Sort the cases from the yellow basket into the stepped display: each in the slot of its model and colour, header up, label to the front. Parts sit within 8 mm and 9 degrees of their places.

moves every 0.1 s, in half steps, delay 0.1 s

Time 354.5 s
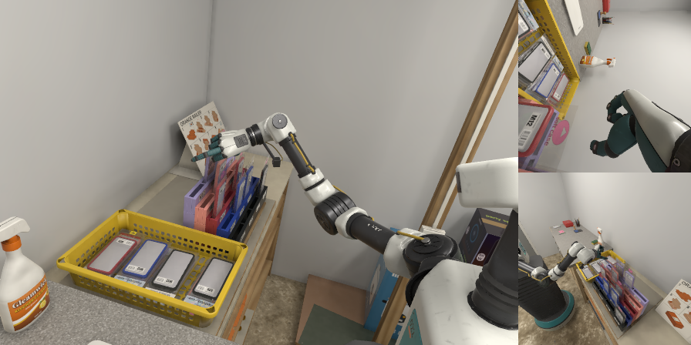C528 R477620492427561531451485414055t515507624i521542563m504614624r490538559l479538554e571630450

R454522490477526477500
R455522489477526480500
R457524488478526482500
R458526486478528482500
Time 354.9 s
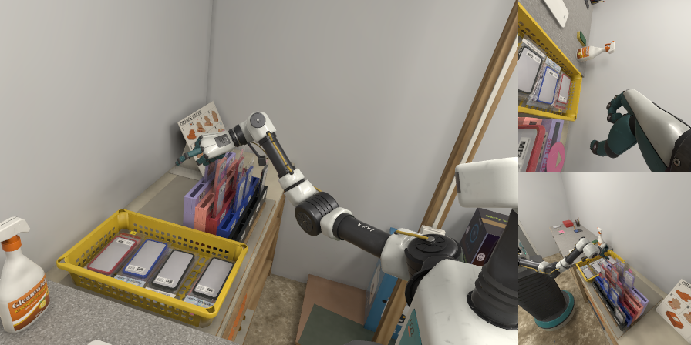C528 R468626491443576530435480427055t515507624i521542563m504613624r490538559l479538554e557628443

R457528482478530482500
R457530479480530483500
R460530479480530483500
R462530478480530483500
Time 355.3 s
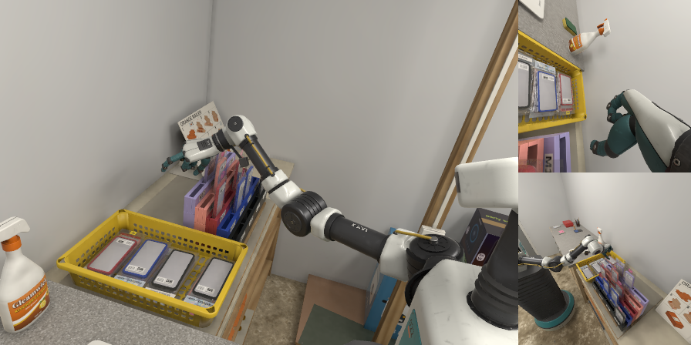C528 R459633488459587527419479445055t515507624i521542563m504613624r490538559l479538554e547625436

R465532475481530485500
R466536474482532486500
R470538473484534485500
R472540472482534486500
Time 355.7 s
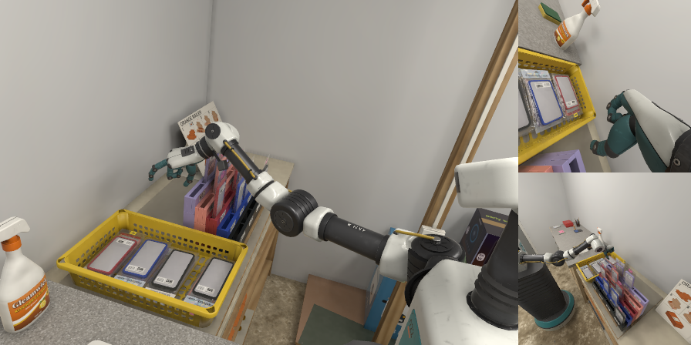C528 R452641484475595521407482467055t515507624i521542563m504613624r490538559l479538554e539621430

R475544469484534488500
R478550469484534488500
R480554469485534489500
R485554471485534489500
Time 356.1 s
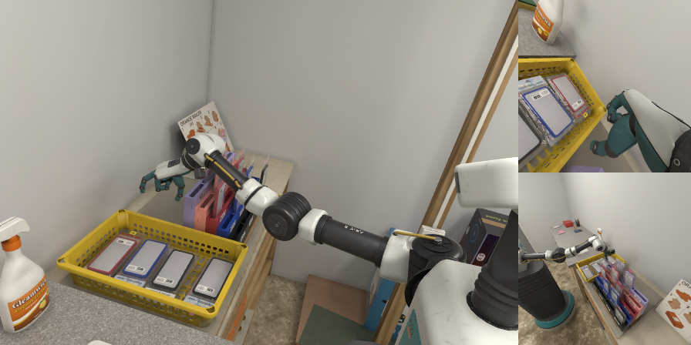C528 R447651478488598513401489492055t515507624i521542563m504613624r490538559l479538554e534619423

R488556468485534489500
R490550468486534491500
R496542471489528494500
R500534476490522495500
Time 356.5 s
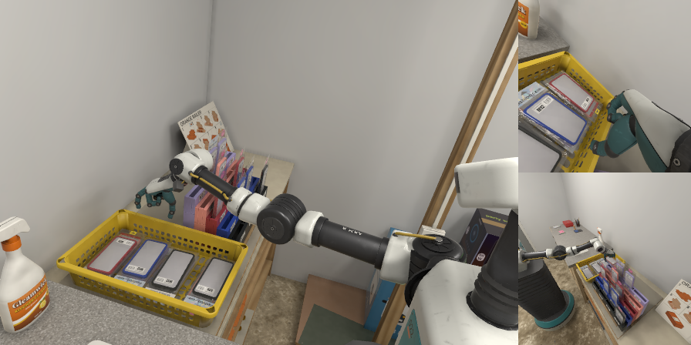C528 R443663472497600504401497516055t515507624i521542563m504613624r490538559l479538554e530618418

R501516486496512498500
R502504490
hold
R506496495500500500500
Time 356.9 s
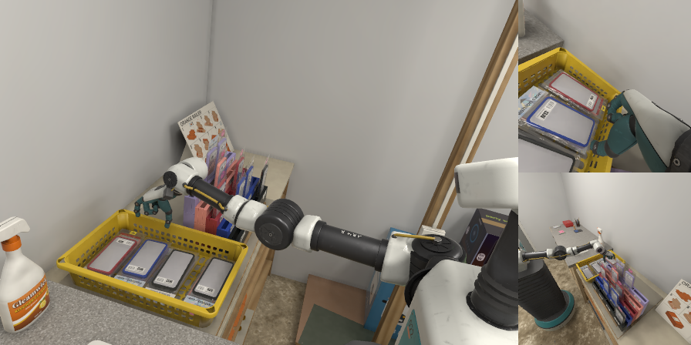C528 R443668470500600500404500526055t515507624i521542563m504613624r490538559l479538554e530620416

hold
R504496496
hold
hold
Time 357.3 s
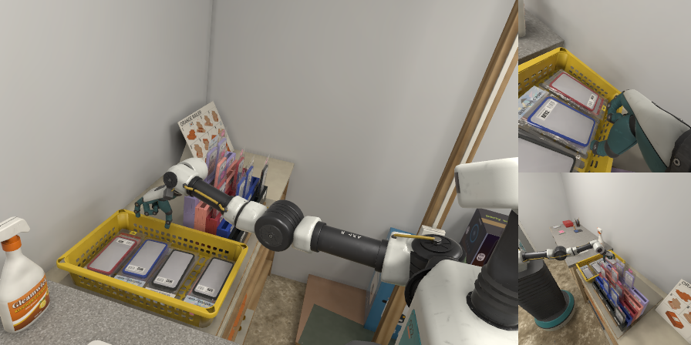C528 R443668469500600500404500526055t515507624i521542563m504613624r490538559l479538554e530621416

hold
hold
Rt500502500m500493501
hold
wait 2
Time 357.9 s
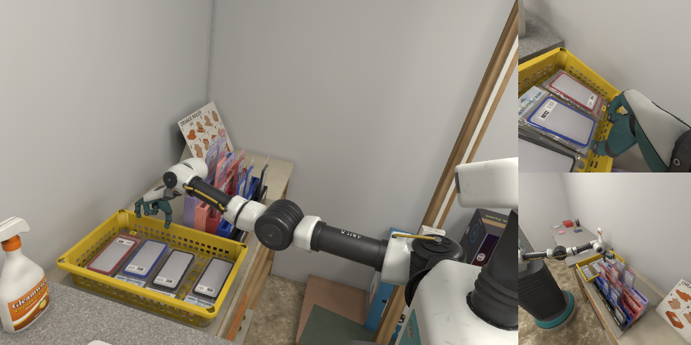C528 R443668469500600500404500526052t515509624i521542563m504608625r490538559l479538554e530621416

hold
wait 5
R503498479
R500500457500498500500
R496506436500494500500
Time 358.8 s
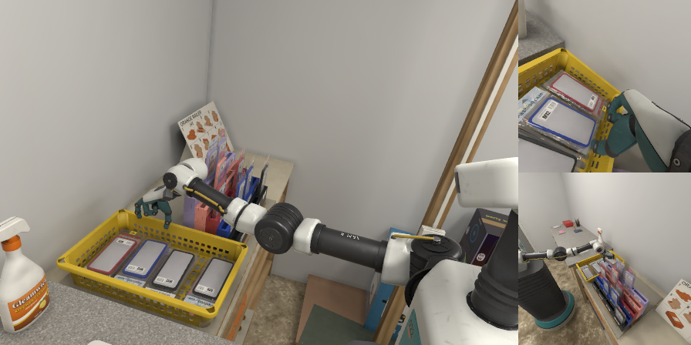C528 R442668467500600500404500526050t515509624i521542563m504607625r490538559l479538554e530623416

R493506423501494499500
R492514410501492499500
R491518400500490500500
R491524400500488500500
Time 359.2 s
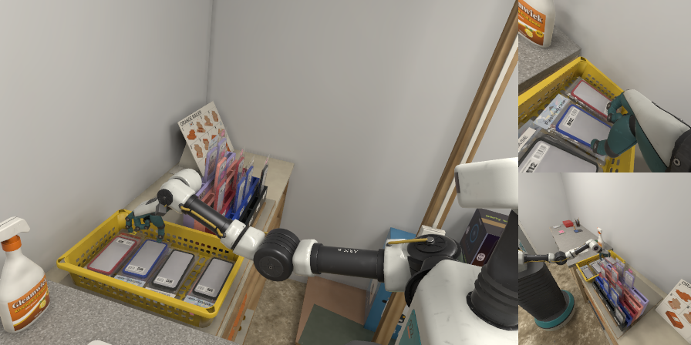C528 R441671452500600500402500522050t515509624i521542563m504607625r490538559l479538554e531637409

R490532405500488500500
R492544419500486500500
R495554437500486500500
R498554464
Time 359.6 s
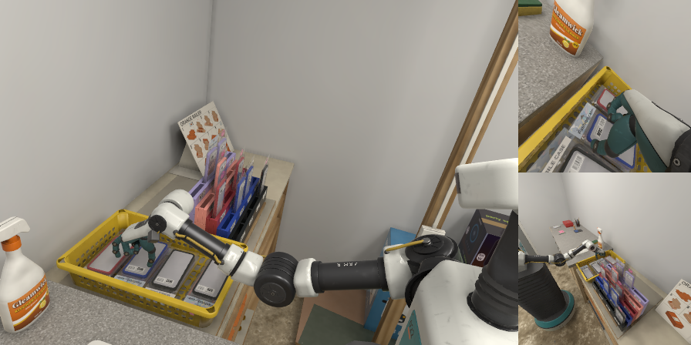C528 R438679434500600500401500513050t515509624i521542563m504607625r490538559l479538554e532647399

R499550484
R502536496
R503524497
R503514497
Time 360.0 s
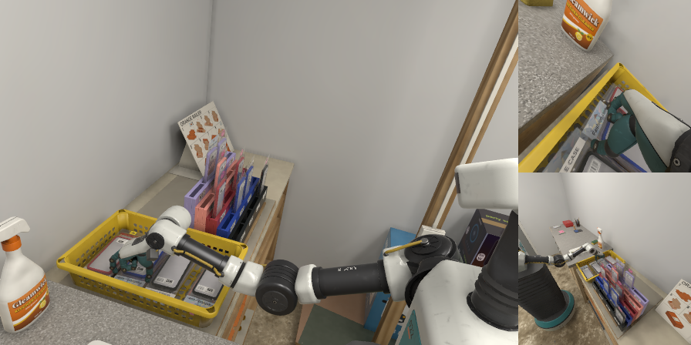C528 R438689431500600500401500510050t515509624i521542563m504607625r490538559l479538554e533650396

R501506499
hold
hold
Rm499499500
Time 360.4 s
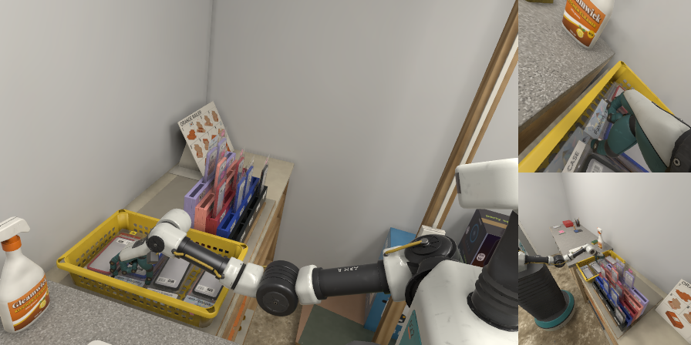C528 R438690431500600501401500510050t515509624i521542563m504607625r490538559l479538554e534651396

hold
hold
Rm500499501
hold
R503498500
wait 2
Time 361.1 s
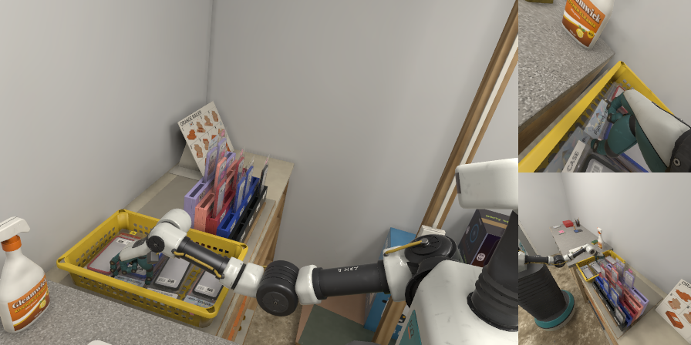C528 R438690431500600501401500510050t515509624i521542563m504606626r490538559l479538554e534651396

Rm501499500
hold
hold
Rm500500499
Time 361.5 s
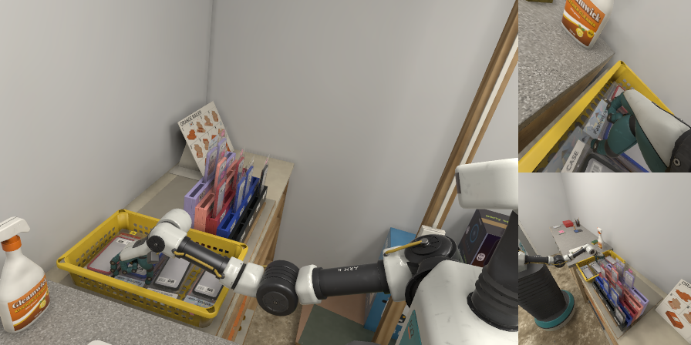C528 R438691432500600501401500510050t515509624i521542563m505606625r490538559l479538554e534651396

Rm499500499
Rm498501499
Rm497501500
Rt500505500m499492501
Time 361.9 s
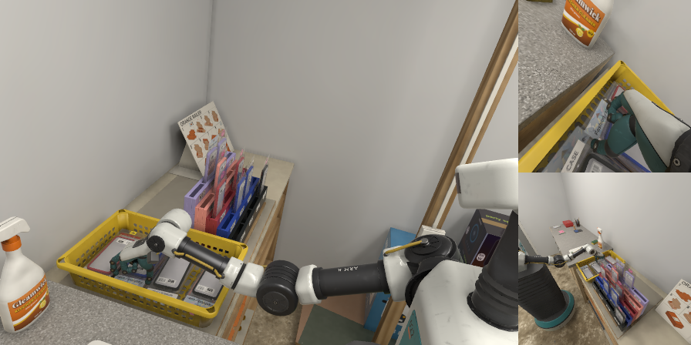C528 R438691432500600501401500510050t515510624i521542563m504606624r490538559l479538554e534651396

Rm500489501
hold
Rt499505500
Rt499505501
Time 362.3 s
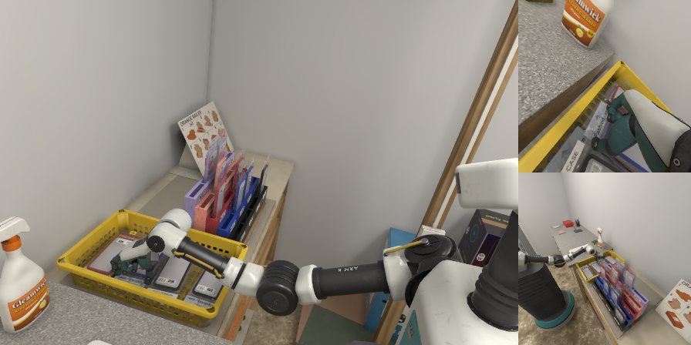C528 R438690432500600501401500510043t516513624i521542563m503599625r490538559l479538554e534651396

Rt498507501
Rt498508501
Rt499508500
Rt499507499
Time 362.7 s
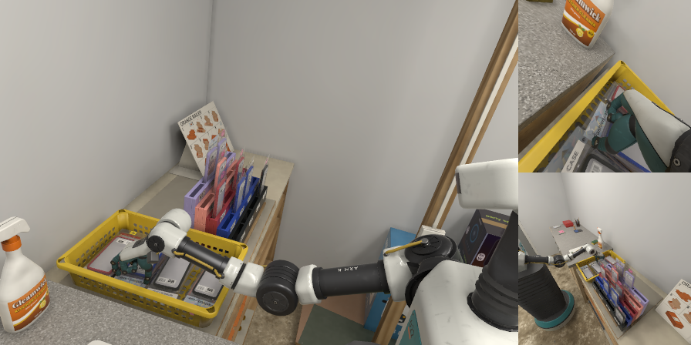C528 R438691432500600500401500510042t515515625i521542563m503600625r490538559l479538554e534651396

hold
hold
Rt501499498m501490500
Rt502497498
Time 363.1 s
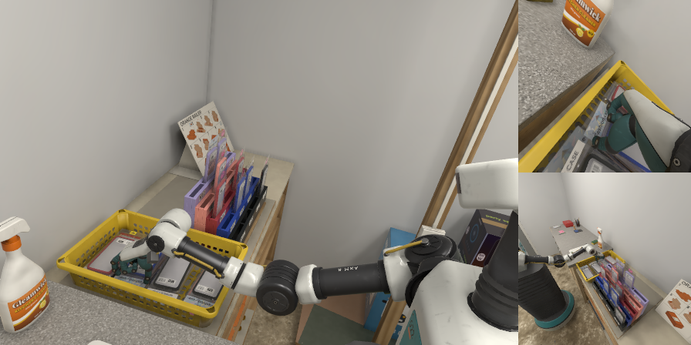C528 R438691432500600500401500510041t514515625i521542563m503601625r490538559l479538554e533651396

Rt503497498
Rt502501499
Rt501507500
Rt499511501
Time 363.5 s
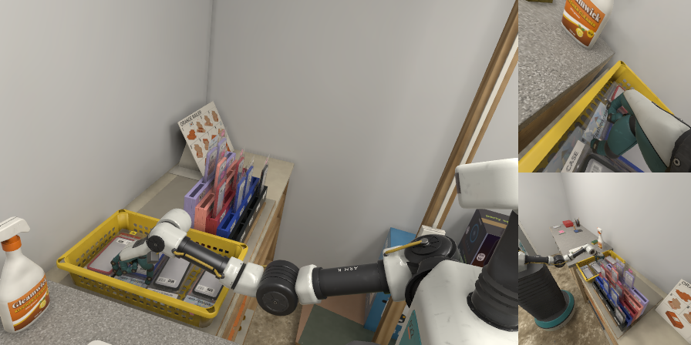C528 R438691432500600501401500510044t517510623i521542563m504596625r490538559l479538554e534651396

hold
hold
hold
Rt497506499
